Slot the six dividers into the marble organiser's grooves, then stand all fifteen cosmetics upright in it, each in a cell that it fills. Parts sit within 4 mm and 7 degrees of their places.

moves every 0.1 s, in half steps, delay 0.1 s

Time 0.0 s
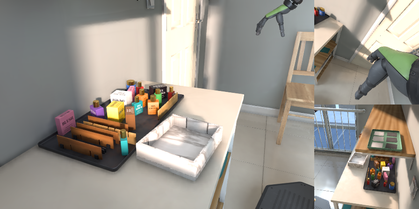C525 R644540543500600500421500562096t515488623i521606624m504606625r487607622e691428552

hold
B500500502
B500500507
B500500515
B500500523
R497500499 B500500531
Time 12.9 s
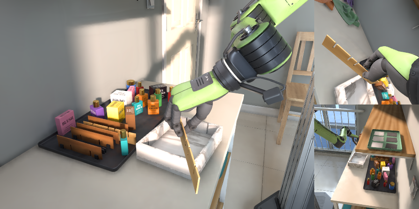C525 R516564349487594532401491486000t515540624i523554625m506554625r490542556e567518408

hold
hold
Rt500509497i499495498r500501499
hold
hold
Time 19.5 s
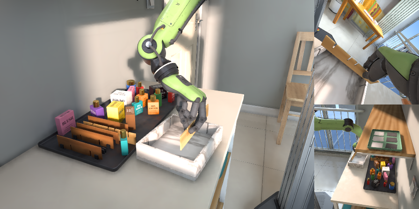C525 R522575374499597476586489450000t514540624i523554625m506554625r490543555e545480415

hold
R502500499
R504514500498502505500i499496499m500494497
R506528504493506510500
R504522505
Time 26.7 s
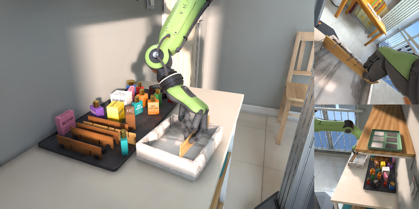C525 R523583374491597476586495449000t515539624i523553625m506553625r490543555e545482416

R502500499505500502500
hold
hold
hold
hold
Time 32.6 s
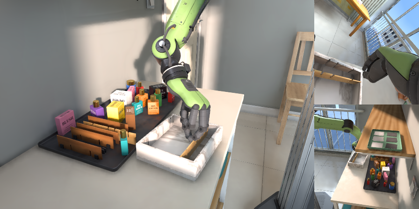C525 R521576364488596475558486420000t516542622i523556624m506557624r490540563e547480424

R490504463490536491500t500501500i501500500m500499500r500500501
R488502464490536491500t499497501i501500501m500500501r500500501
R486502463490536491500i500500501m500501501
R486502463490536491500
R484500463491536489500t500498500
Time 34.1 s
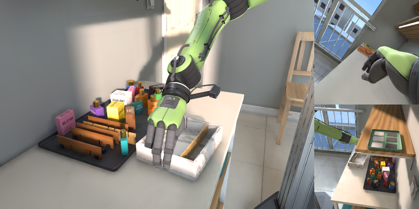C525 R503576339482592465461461417008t515535624i523558626m506559625r490540566e555503427

R467498489492536492500
R467500490492538492500
R466500493492538492500
R470500496491536491500
R471500498491536491500
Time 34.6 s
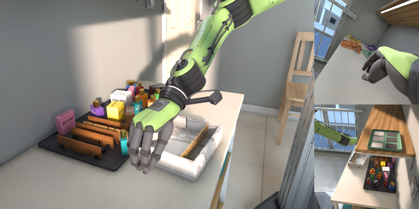C525 R494576337478591465433460438008t515535624i523558626m506559625r490540566e557509424

R471502500494538492500
R474504501494536492500
R485502500496522495500
R494500501
hold
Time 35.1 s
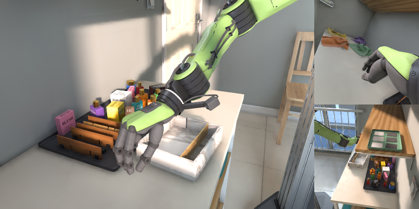C525 R489576338476591467418462457008t515535624i523558626m506559625r490540566e559512421

hold
hold
hold
R492502501498514496500
R485504505494530492500
R483506505492538488500
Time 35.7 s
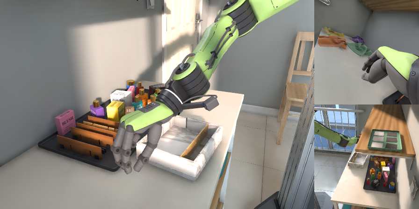C525 R487577338475591467413464466008t515535624i523558626m506559625r490540566e559514419

R485506505493538490500
R489506505493536490500
R492508506492536488500
R493508505491536489500
R497508503491536489500
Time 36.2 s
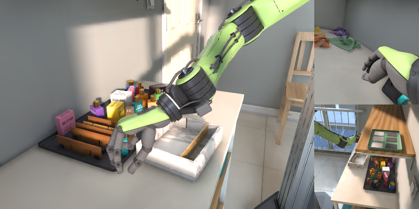C525 R485579340474591469404472500008t515535624i523558626m506559625r490540566e562519413

R502506504492536488500
R507506501492536488500
R510506498492536488500
R512508497491536489500
R514508496491536489500
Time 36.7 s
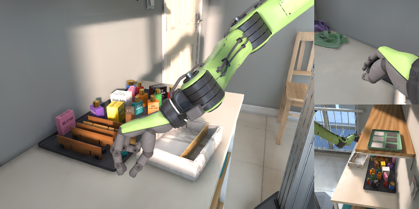C525 R486581340474592471407484533008t515535624i523558626m506559625r490540566e564523405

R517506495491534489500
R520504491491534489500
R523504488490536487500
R526502484492536486500
R528500483492534488500
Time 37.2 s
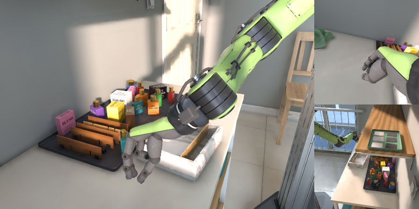C525 R492582337475592471421498562008t515535624i523558626m506559625r490540566e567525395

R531498482491536489500
R533496481491536489500
R536494477492536488500
R539490474492536488500
R542488472494536487500
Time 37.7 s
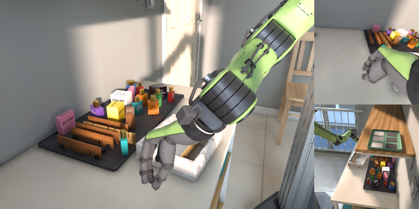C525 R501581332475593471446511583008t515535624i523558626m506559625r490540566e570526384

R544486472494536487500
R546482471495536489500
R548478470495536489500
R542478472498530490500
R534482478499522492500
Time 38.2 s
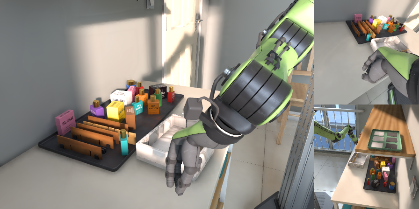C525 R512576324476594475476519595008t515535624i523558626m506559625r490540566e573524372

R519488489500512496500
hold
hold
R500502500500500500500
hold
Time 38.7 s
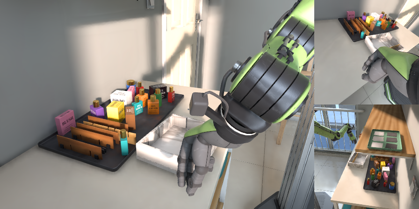C525 R515575323477594476481520596008t515535624i523558626m506559625r490540566e573523369

B503500493
B508500481
R498500501 B514500467
B519499455
B524499444
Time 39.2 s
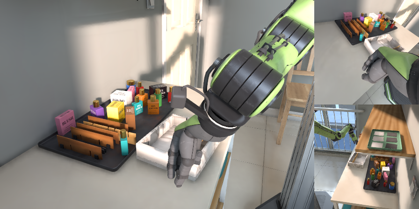C525 R507575332475594478489519598008t515535624i523558626m506559625r490540566e569523373

R498500501 B528498434
R498500501 B530498428
B532498424
B533498423
R500500500 B533498423
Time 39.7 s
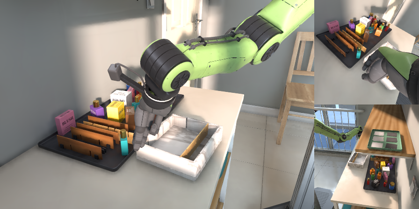C525 R486575363470594486515519597008t515535624i523558626m506559625r490540566e557523387

B532498425
B529498431
B525498440
B521499450
B516499462
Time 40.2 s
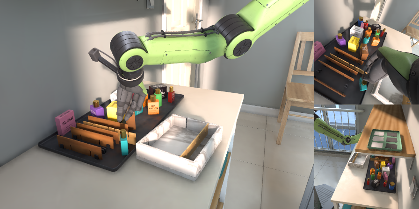C525 R475575396468594493538519591008t515535624i523558626m506559625r490540566e550523402

R503498497 B511499475
B505499488
R503498497
hold
hold
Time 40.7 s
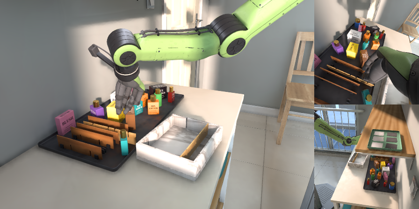C525 R475575401467594494542520589008t515535624i523558626m506559625r490540566e549523404

hold
hold
R496534491496500500500 B500500500
R493562484492500501500
R494554485494500501500
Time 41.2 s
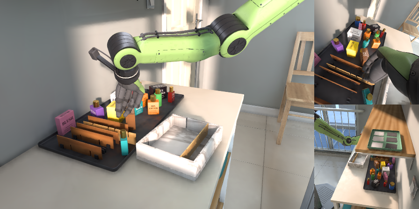C525 R474581400467594492542522588008t515535624i523558626m506559625r490540566e549523402

R498526495
R500520500498500501500
R500524500498500501500
R500522500
R500518500498500501500
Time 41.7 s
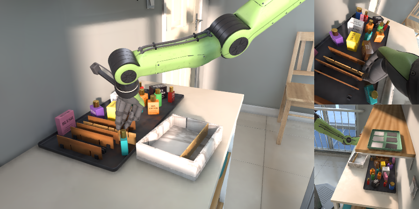C525 R474588399467594489542525587008t515535624i523558626m506559625r490540566e549522399

R500514500
R500510500
hold
hold
R503500503
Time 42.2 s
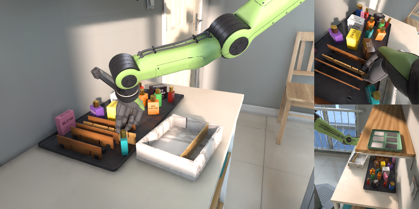C525 R473590399467594489542525587008t515535624i523558626m506559625r490540566e548522399

R505502507502500499500
R503504507
R502504504
R501506502
R501508502
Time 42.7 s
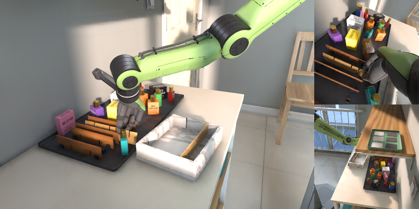C525 R474592400467594489542525587008t515535624i523558626m506559625r490540566e549523399

R500506500
hold
hold
Rt500504500i500494500m500495500
Rt500505500
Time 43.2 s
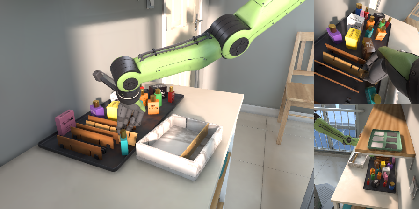C525 R474592400467594489542525587007t515536624i524557626m506558626r490540566e549523399

Ri500493499m500494500
Rt500501500i500497499m500498500
Rt501504498i499496498m500498498r500500499
Rt501509497i499495498m500497498r500500497
Rt501512496i499494498m500496498
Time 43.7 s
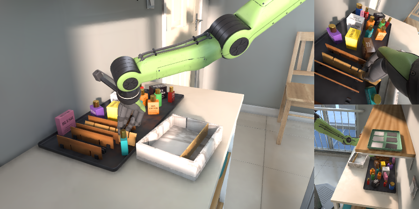C525 R474592400467594489542525587000t515538624i524553626m506553625r490540565e549523399

Rr500500497
Ri498493498r500500497
hold
Rr500500497
hold
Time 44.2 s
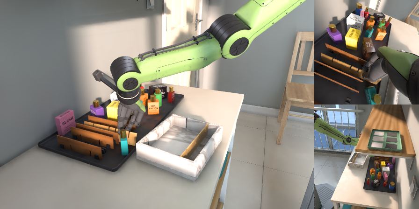C525 R474592400467594489542525587000t515539624i524552626m506553625r490540561e549522399

Rr500501497
R500498500
R500490500e500490500
R500474500r500501498e500474500
R500460500e500462500
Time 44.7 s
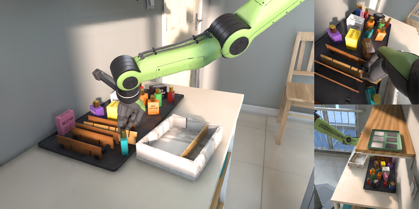C525 R474590400467594489542525587000t515539624i524552626m506553625r490542557e549520399

R502460499e500458500
R502470499e500468500
Re500484500
hold
hold
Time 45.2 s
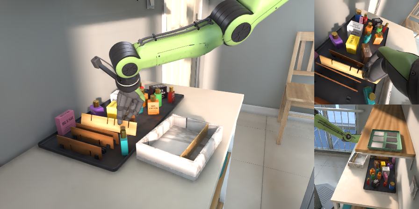C525 R474584400467594489542525587000t515539624i524552626m506553625r490542556e549514399

hold
R500496500
R500490500
R500482500502500499500
R500472500
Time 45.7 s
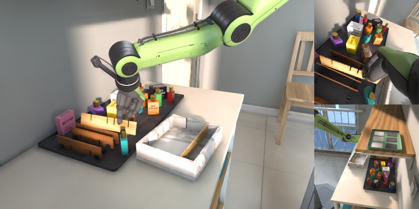C525 R474582400467594490542524588000t515539624i524552626m506553625r490542556e549514400

R501462497504500500500
R501448497504500500500
R502438499504498500500
R503442501504492500500t502511496r500501500
R505454502506486499500
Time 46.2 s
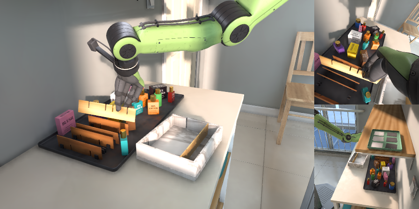C525 R474569400467594493540521589000t515539624i524552626m506553625r490542556e550515404

R511474506507476501500
R516492506508468503500
R519502504508464503500
R520502500507464501500
R523504498507466501500
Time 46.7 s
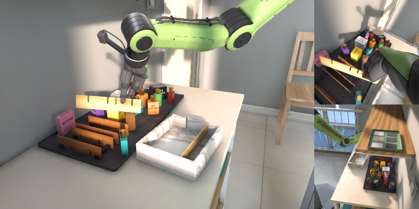C525 R478566401468594490513515598000t515539624i524552626m506553625r490543556e557521413

R527504497506466504500
R530504493506464504500
R532502493506464504500
R535502491506464504500
R538502492506464504500
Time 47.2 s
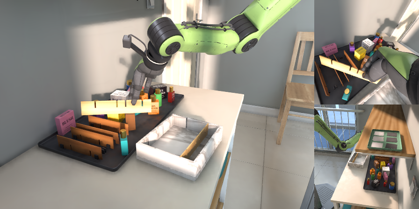C525 R486567399469594486481509598000t515539624i524552626m506553625r490543556e566525425

R542502490506464504500
R546502490506464504500
R549502492505464502500
R550504495505464502500
R551508497506466499500
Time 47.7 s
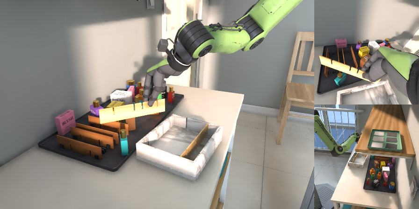C525 R498567398471594481450502587000t515539624i524552626m506553625r490543556e577525438

R552514499506466499500
R552518503506464499500
R553522507505464498500
R553528511507464495500
R550532513507466495500
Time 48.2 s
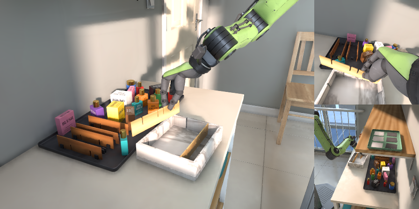C525 R512572399479596479425498567000t515539624i524552626m506553625r490543556e585519452

R543528514507470495500
R533522511505478496500
R520514506501488497500
R509506500499496498500
hold
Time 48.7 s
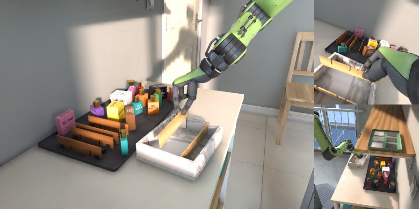C525 R520577402486597479415499553000t515539624i524552626m506553625r490543556e589514459

hold
R500492500500500500500
R499482503501502502500
R491466509502506505500
R479456518504512509500
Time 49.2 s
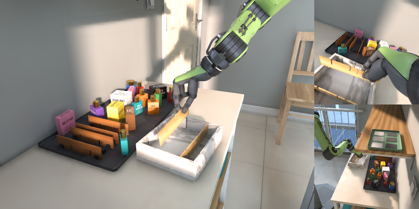C525 R519573402483597480416497554000t515539624i524552626m506553625r490543556e587511460

R464464531503518512500
R453476543503524512500
R448484551503526512500
R450486555505528511500
R456494559504528509500
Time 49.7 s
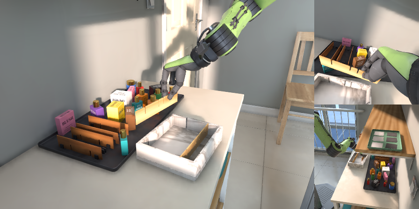C525 R507567414470595488430487570000t515539624i524552626m506553625r490543556e579505461

R463504560503528507500
R474514555502524505500
R485518546501518502500
R494512527500510500500
R498504510
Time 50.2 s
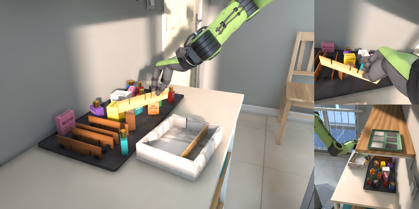C525 R501570426465594496445483582000t515539624i524552626m506553625r490543556e578505461

hold
R502498499500500500500t503512496
hold
R500500500
R500500500 B499500501
B493500509
